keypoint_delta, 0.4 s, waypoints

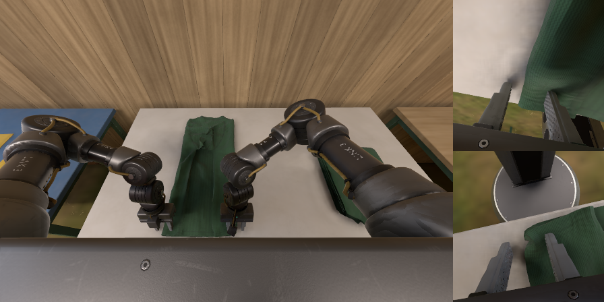R 35 641 93, 0 94 -34, -100 0 -1, 42. L -239 643 92, 1 94 -34, 100 -1 0, 43. Base. Head 0 55. Camera 661, 0 82 57, 100 0 0

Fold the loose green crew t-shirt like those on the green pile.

R498501500480500500520500500 L504503500476501500518500500 B500500500
